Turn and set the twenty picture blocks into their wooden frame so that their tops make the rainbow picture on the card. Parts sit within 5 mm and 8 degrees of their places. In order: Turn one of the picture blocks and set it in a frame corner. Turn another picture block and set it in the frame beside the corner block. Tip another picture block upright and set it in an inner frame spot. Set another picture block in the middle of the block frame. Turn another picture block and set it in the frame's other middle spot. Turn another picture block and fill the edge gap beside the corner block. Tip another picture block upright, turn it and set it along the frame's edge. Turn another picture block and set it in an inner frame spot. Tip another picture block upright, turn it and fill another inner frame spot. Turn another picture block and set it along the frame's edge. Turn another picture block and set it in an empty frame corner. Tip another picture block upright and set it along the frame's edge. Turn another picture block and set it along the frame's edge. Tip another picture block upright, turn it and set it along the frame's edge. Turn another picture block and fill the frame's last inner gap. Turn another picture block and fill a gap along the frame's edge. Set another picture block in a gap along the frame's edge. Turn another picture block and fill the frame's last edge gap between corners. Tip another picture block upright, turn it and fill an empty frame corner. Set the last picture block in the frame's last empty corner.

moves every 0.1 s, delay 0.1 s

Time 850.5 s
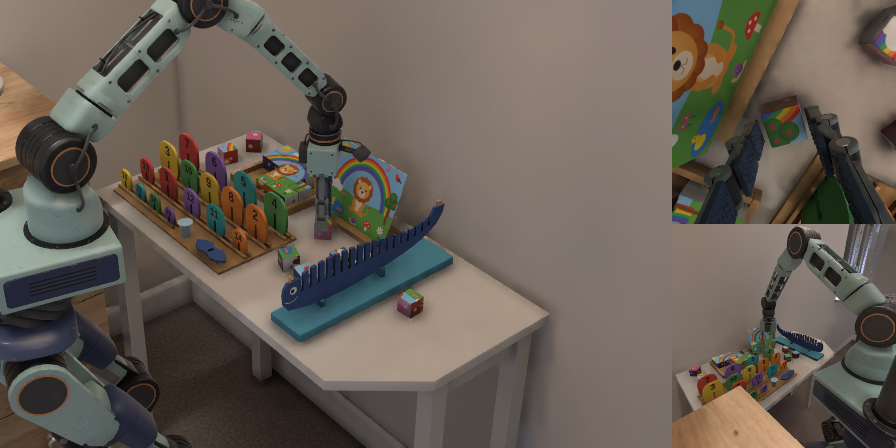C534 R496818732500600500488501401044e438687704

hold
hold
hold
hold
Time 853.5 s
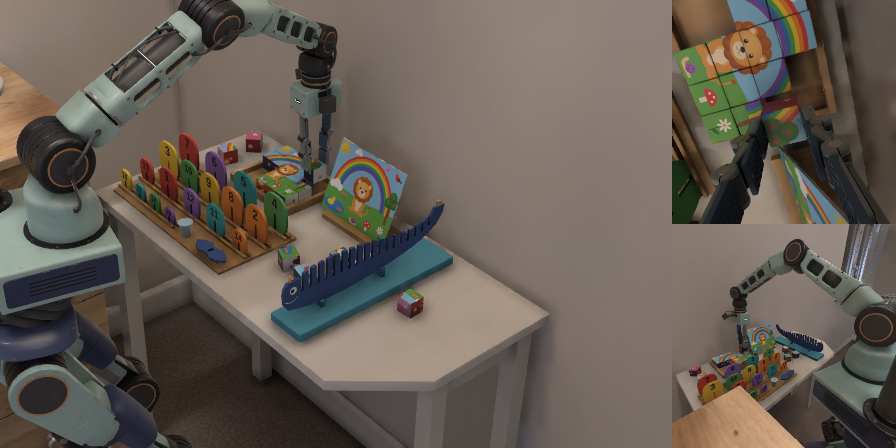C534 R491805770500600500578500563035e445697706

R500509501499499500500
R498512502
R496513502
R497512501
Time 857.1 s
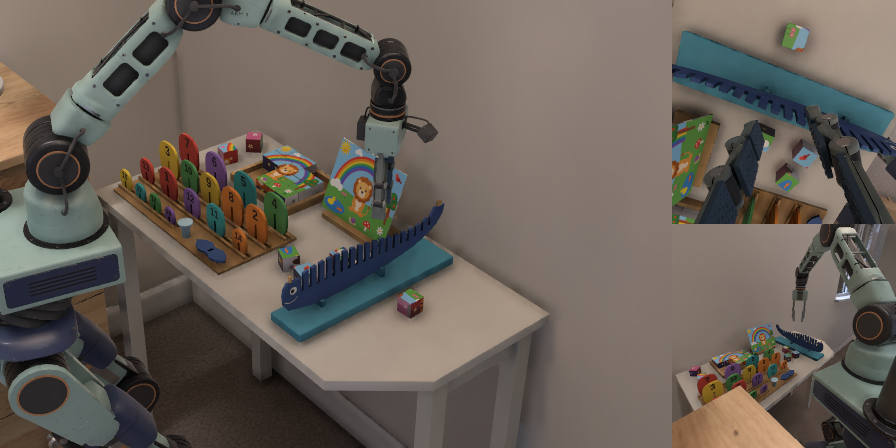C534 R525777679499600500468499405044e443677675

R528560474499530499500
R517566485500518499500
R508557494500508499500
R502538499500503499500
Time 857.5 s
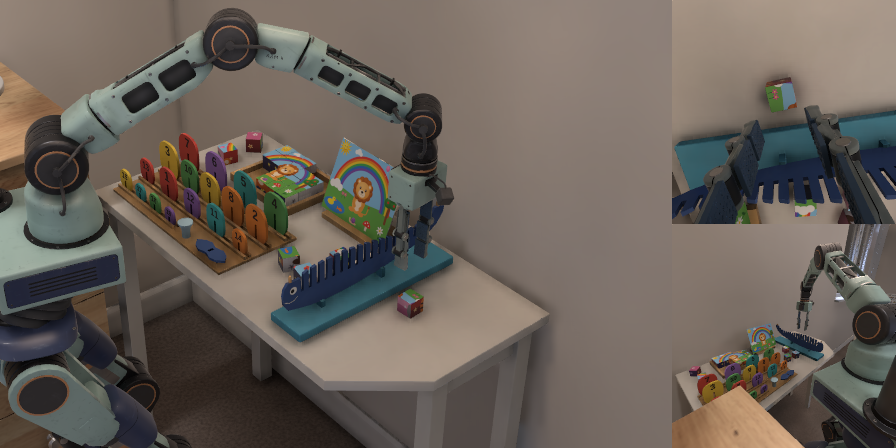C534 R537800668499600499430499429044e457695673

R500520501
hold
hold
hold
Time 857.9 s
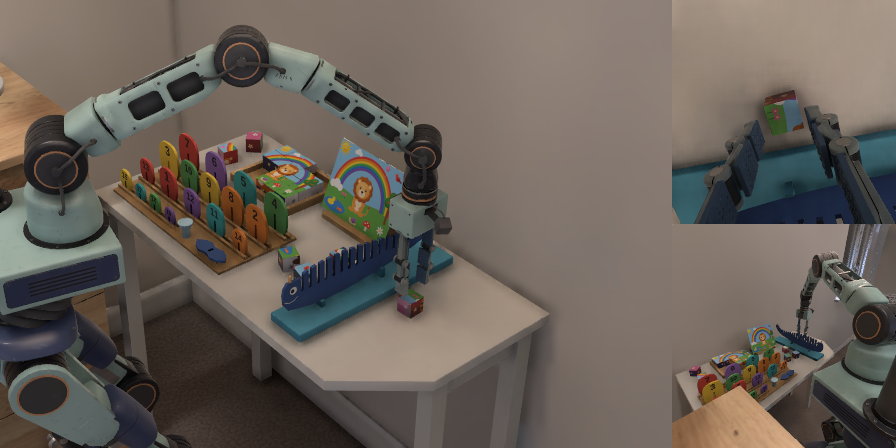C534 R538811667499600499428499431044e460700674

R499506501500499500500
R499512501
R499515500
R500513500
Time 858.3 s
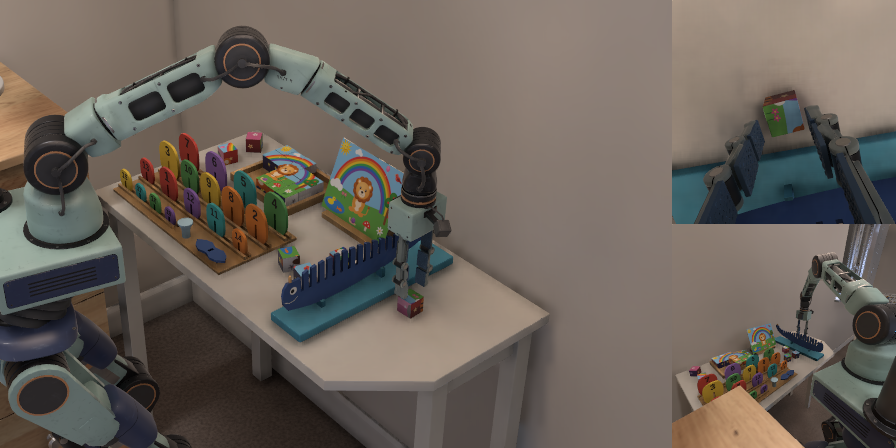C534 R537813668499600499428499430044e461701674

R501509500
R501505500
R500502500
hold
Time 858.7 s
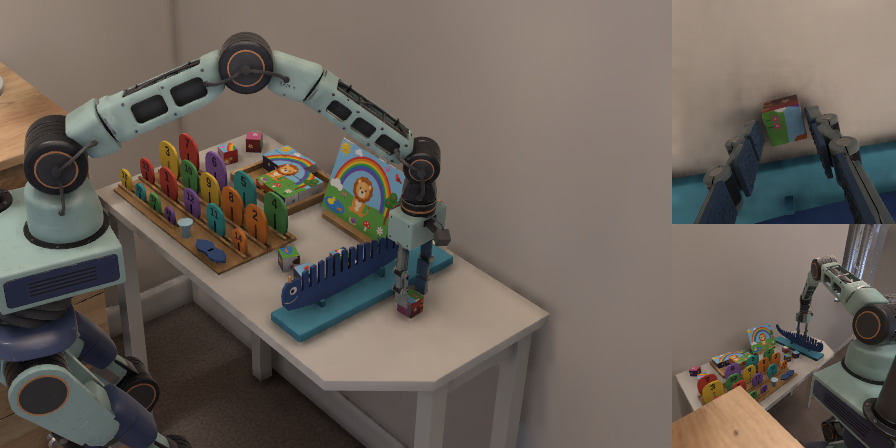C534 R538817668499600499428499430044e462703674

R500500500500500500481
hold
hold
hold
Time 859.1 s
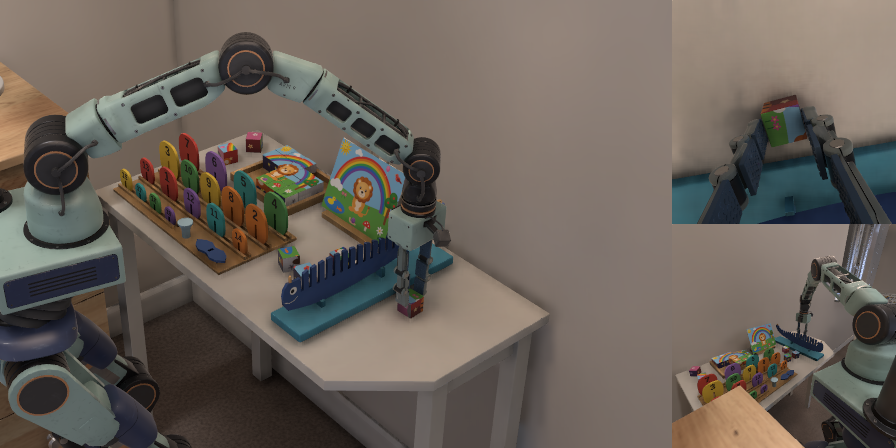C534 R538817668499600499428499430035e462704674

hold
hold
R499490500
R499478500
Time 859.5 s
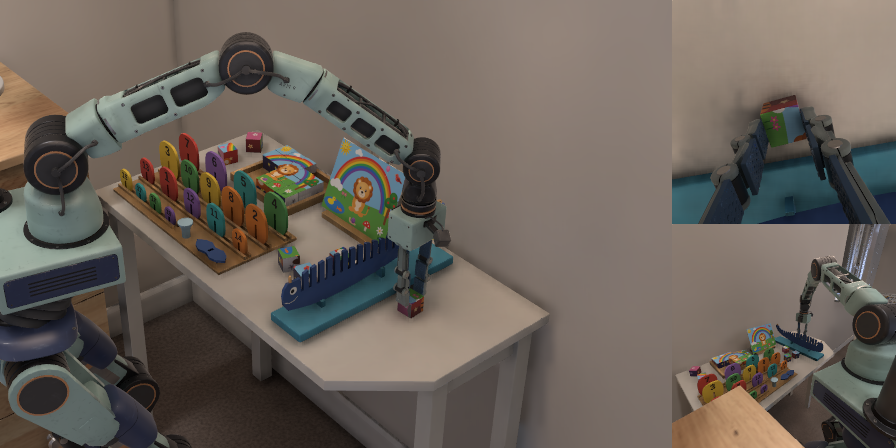C534 R537817668499600499428499430035e462704674

R500460500
R499447502500498500500
R494439510500492500500
R487439521500485500500
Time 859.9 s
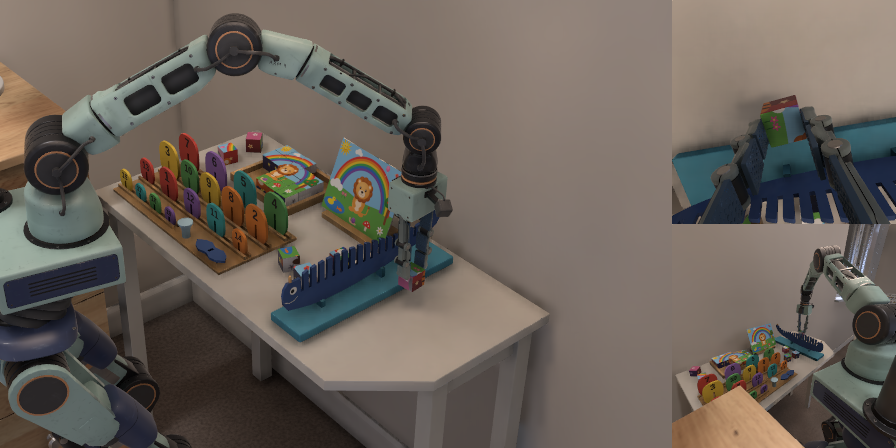C534 R537798668500600500430500429035e457695674

R478448534500475500500
R472461544500467501500
R468478550499462501500
R467493551499462501500
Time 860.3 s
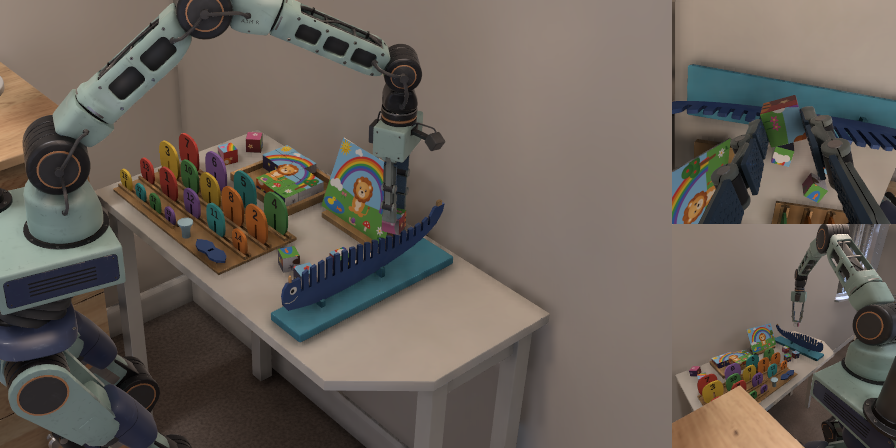C534 R527778684501600499464500407035e445680677

R467500552500461501500
R468500552501461500500
R468500552501461500500
R467500551500462501500
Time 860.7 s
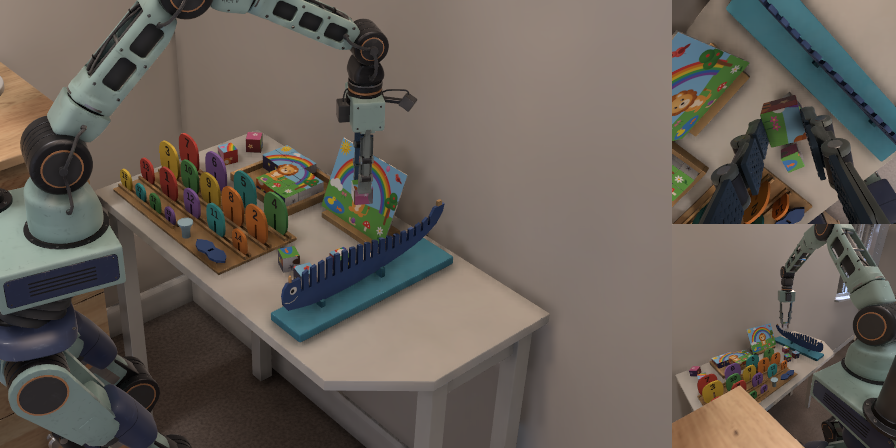C534 R513778707501600499523499403035e436673682

R468500551500462501500
R468500552501462501500
R467500553501461500500
R467500551501461500500
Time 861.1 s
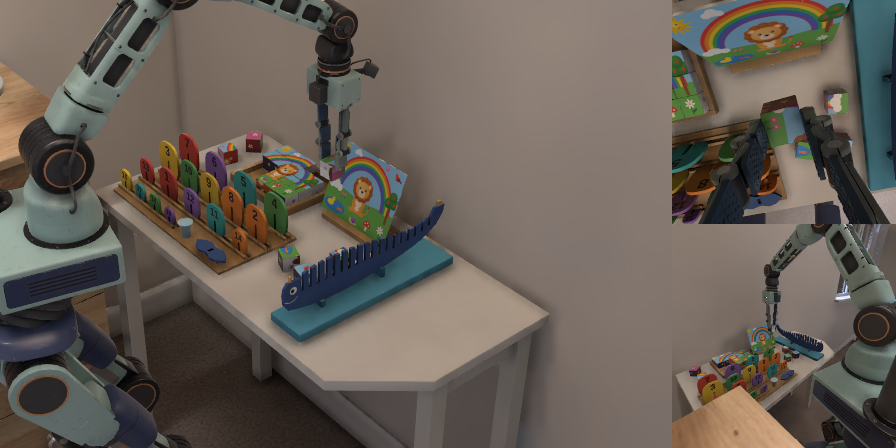C534 R498777730501600499573499432035e431671686

R468500551501461501500
R468500552500461501500
R467501552500461500500
R466504552501461500500
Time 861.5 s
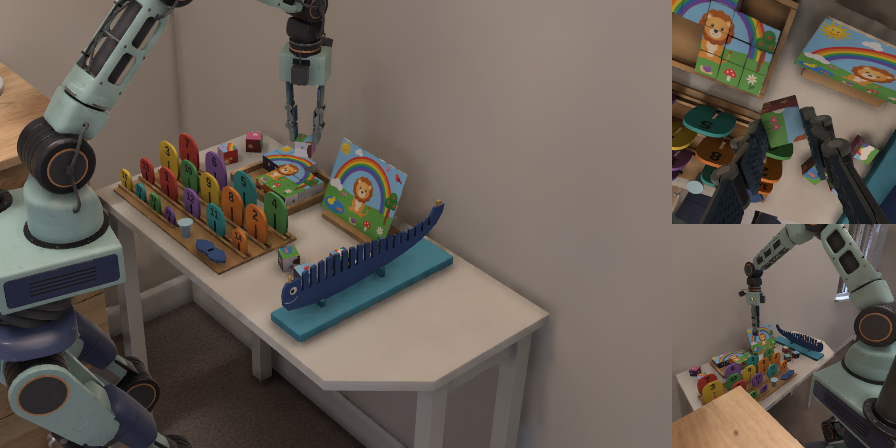C534 R484778752501600499599499484035e429672693

R468517552501461500500
R469534551501462500500
R471551548501465500500
R474558541501470500500
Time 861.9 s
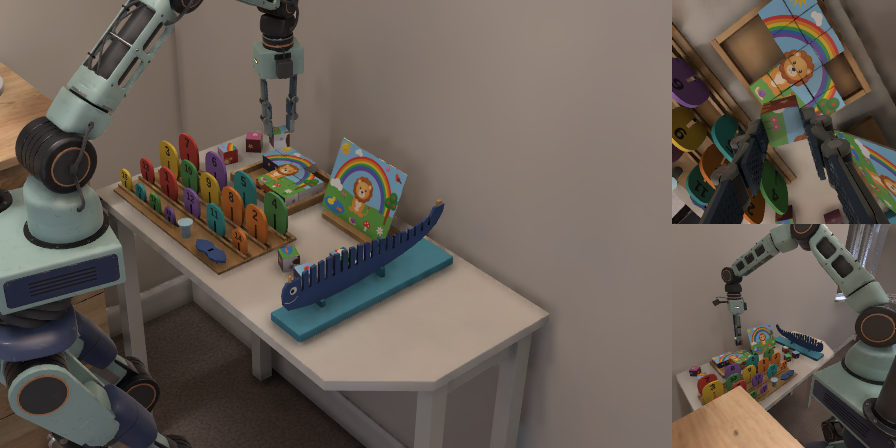C534 R470788775501600500591500540035e430679703

R482547528501479500500
R491529514501489500500
R498511505501496500500
hold
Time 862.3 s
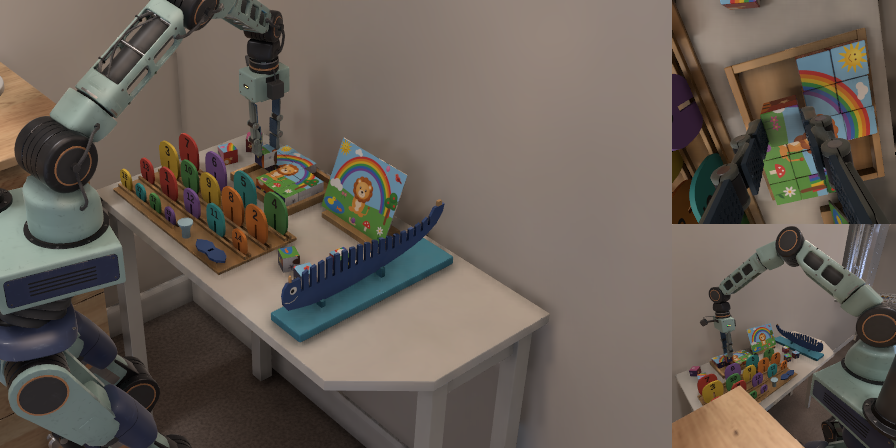C534 R463805785500600500577500564035e433692714

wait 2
R500500499
hold
R502503501
R503507502499501500500
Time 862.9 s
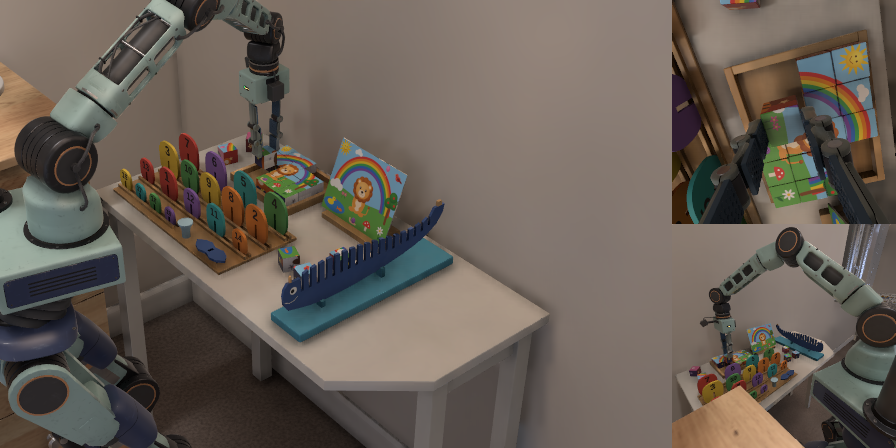C534 R464805785500600500577500564035e433692715

R503513501
R503517500
R503517500501500499500
R503513500
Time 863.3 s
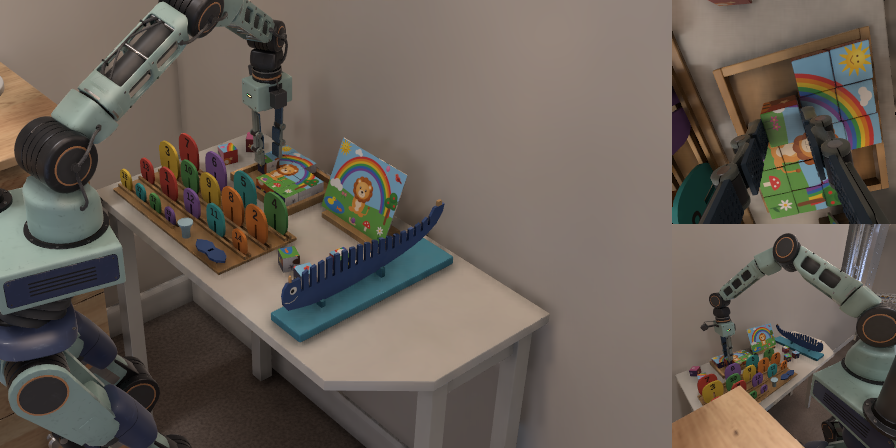C534 R465811785500600499578500563035e435696717

R501508500
R501504500
R500502500
hold
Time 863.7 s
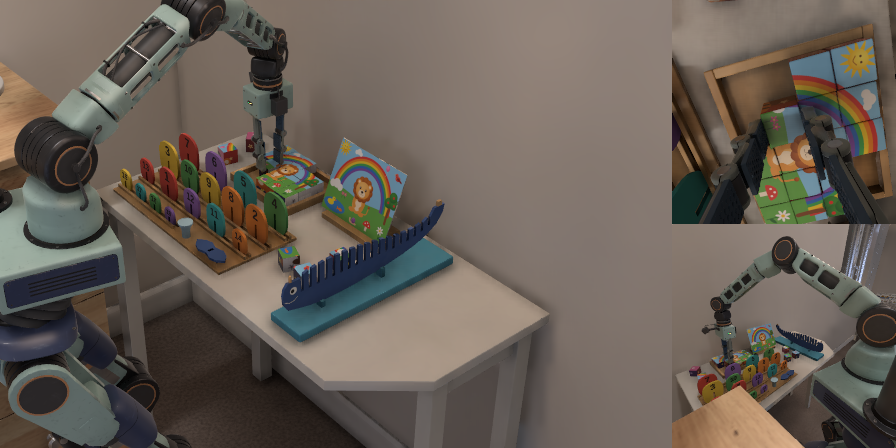C534 R466815786501600500578499563035e435698717

hold
R500500500
R500500500500500500510
R500500500500500500509
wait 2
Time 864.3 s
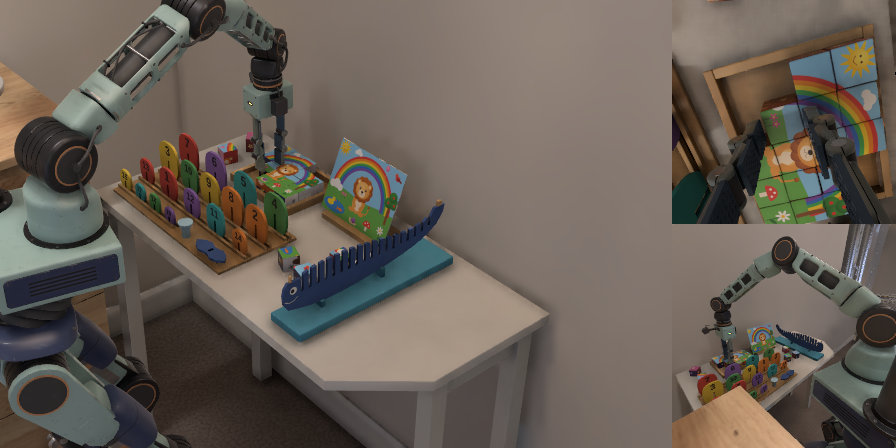C534 R466815785501600500578499563044e435698717

R500499500
R500494501
R497488503500501500500
R489491510500503500500
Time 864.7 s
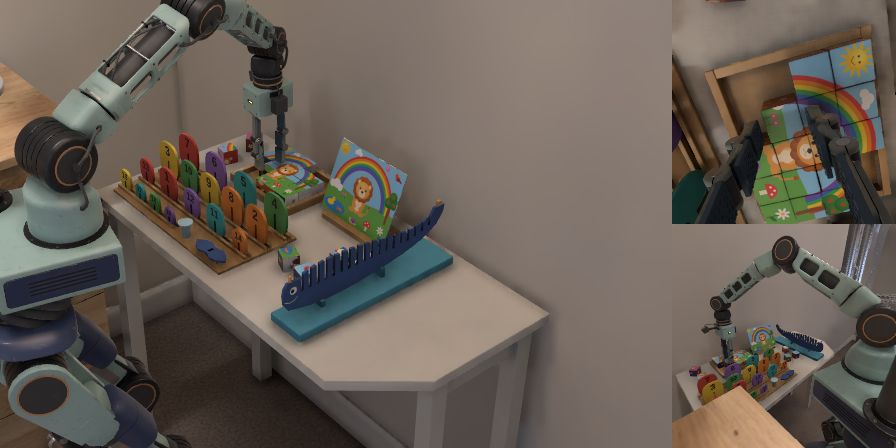C534 R466813786501600500578499563044e435697717

R479497519499505501500
R467500530499507501500
R459500538500509500500
R457500539500510500500
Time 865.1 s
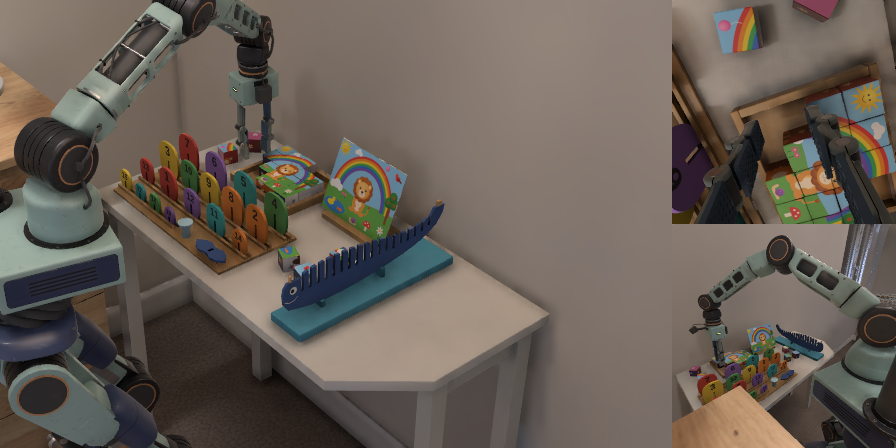C534 R455811796500600499583500556044e430699722

R461500535500509500500
R474501524501506500500
R487501513501503500500
R496500505
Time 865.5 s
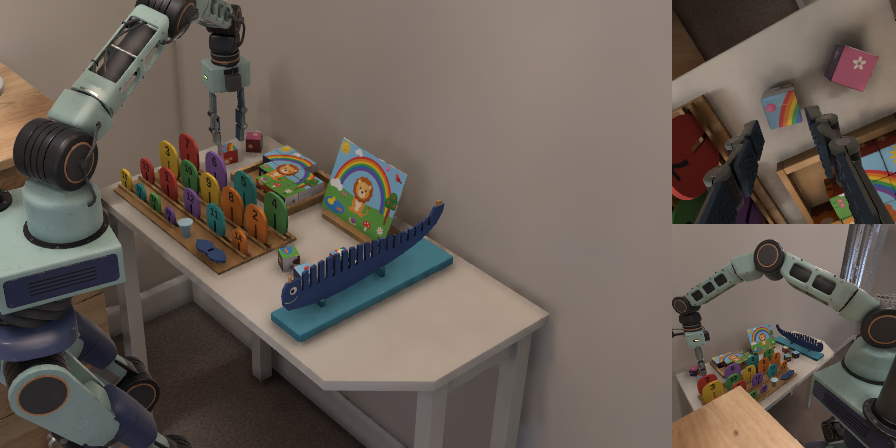C534 R440811809500600499589500546044e421704732

hold
hold
hold
R500505501
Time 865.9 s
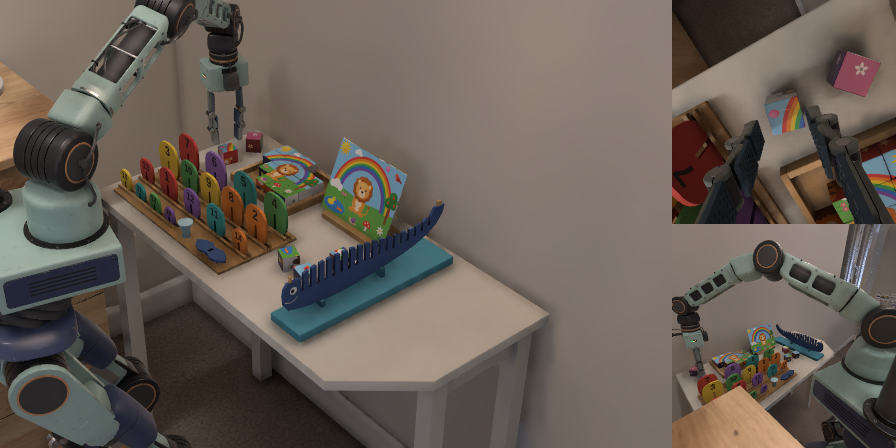C534 R440811809500600500589500546044e420705732

R500510501500499500500
R501513501
R501512500
R500508500
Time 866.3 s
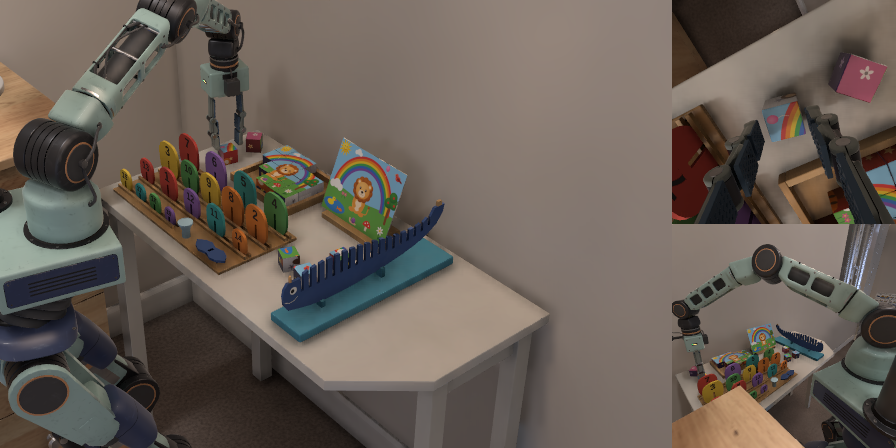C534 R440816810500600500588500547044e421707733

R500504500
hold
hold
R500500500500500500481
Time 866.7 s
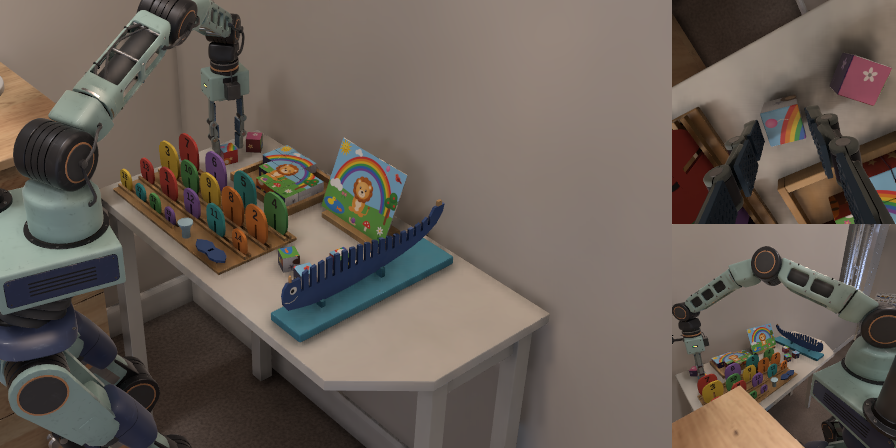C534 R440817810500600500588500547044e421708734

hold
hold
hold
hold
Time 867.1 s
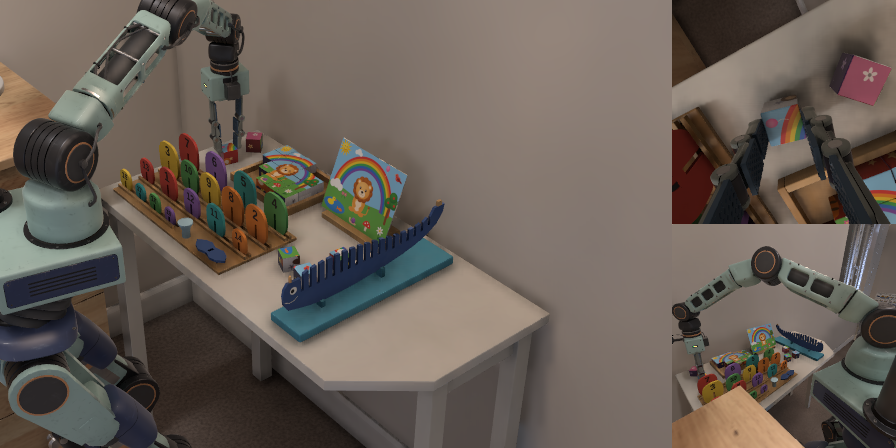C534 R440817810500600500588500547035e421708734

hold
R501498498500503500500
R503495496500508500500
R507490491500518500500
R511486485500529500500
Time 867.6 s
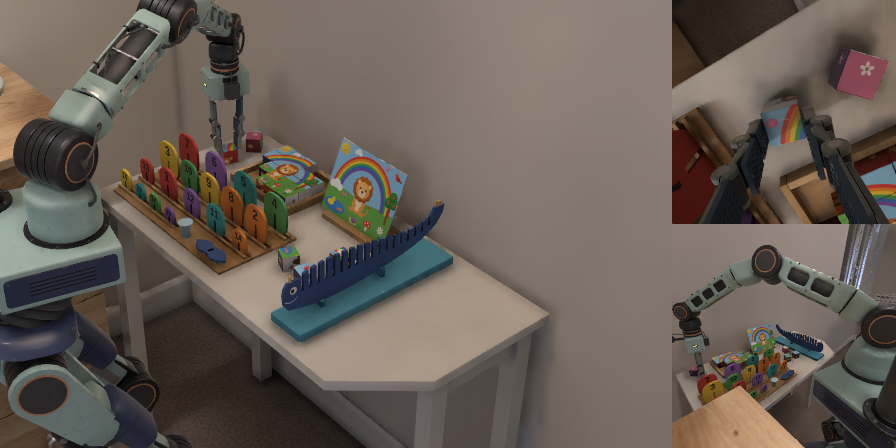C534 R440816809500600500591500542035e421707733

R515484481500538500500
R517484479499542500500
R519484480499544500500
R520485481499544500500
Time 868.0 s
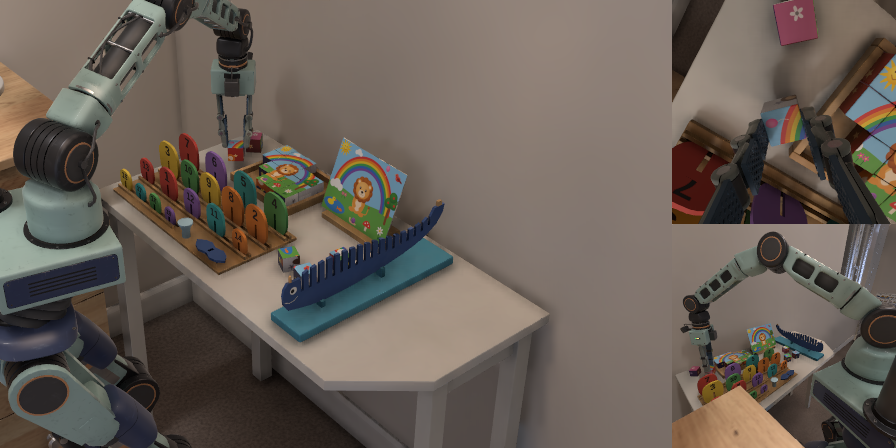C534 R447810801500600500600500490035e420698729

R521489482499544500500
R522494483499543500500
R525497485500543500500
R527499486500544500500
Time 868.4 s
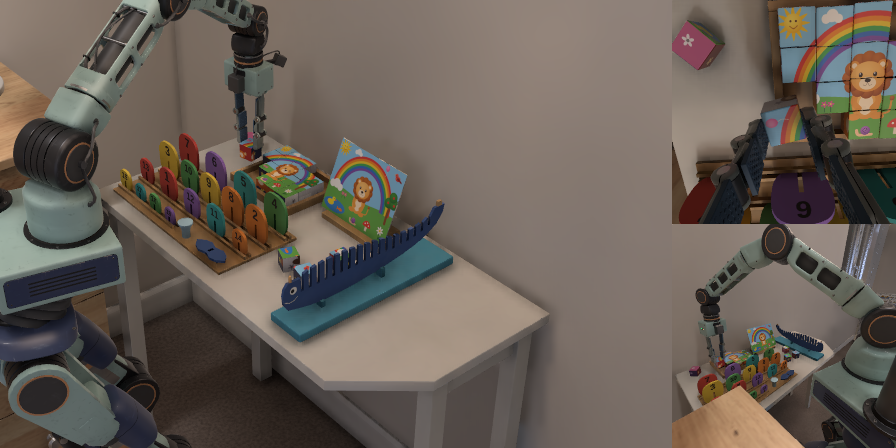C534 R456805793500600500573500431035e420693725

R528500487499543500500
R530501489499544499500
R532501491499544499500
R533500491500543500500
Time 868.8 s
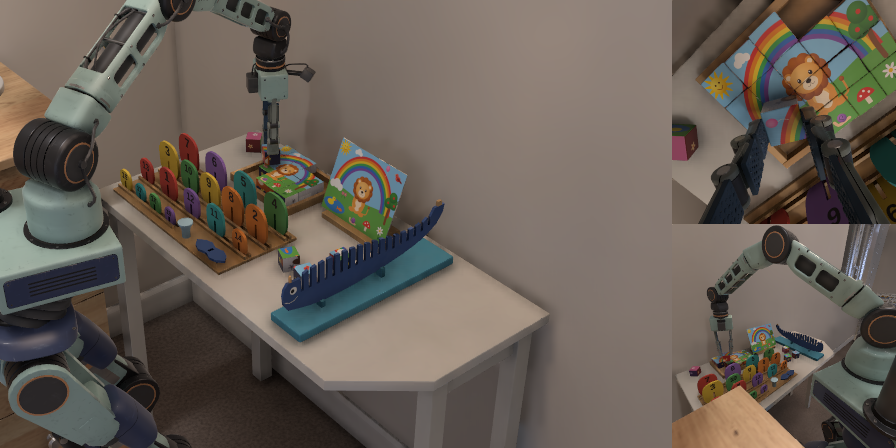C534 R468805788500600500515500401035e422694725

R536500492500544499500
R536500493500544499500
R533500495500540499500
R529500496500534500500
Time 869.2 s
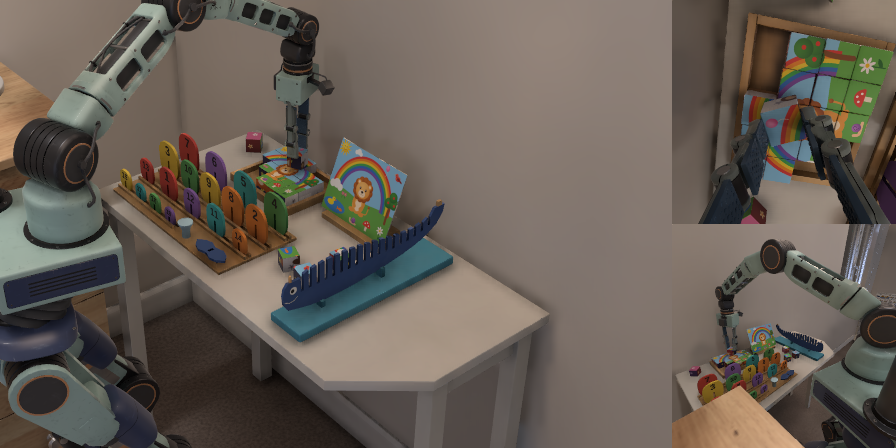C534 R483805784500600500451500413035e426701727

R519500497500523500500
R510501498500512499500
R503500500
R501500500500501500500
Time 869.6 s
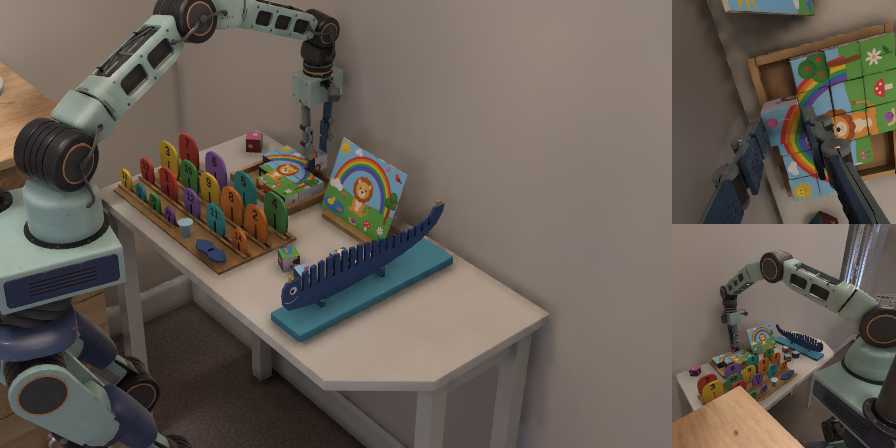C534 R492805783500600500423500436035e430706727

hold
R500500500
hold
R500503501
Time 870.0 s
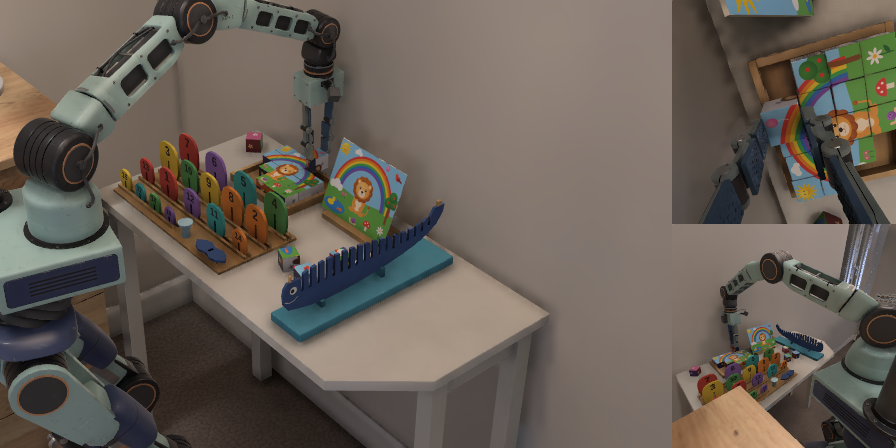C534 R492805783500600500422500437035e430707727

R501507501
R499511499
R497513498
R496513499
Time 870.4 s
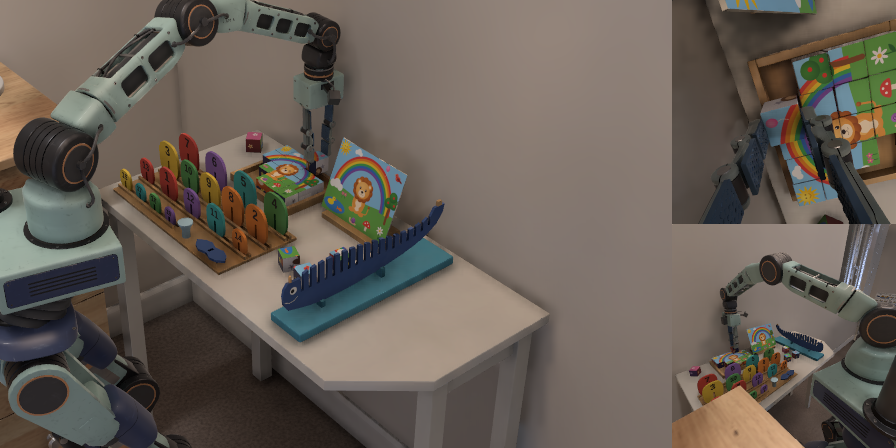C534 R492808783500600500423500437035e431708727

R497512500
R499511501
R500509500
R500505500
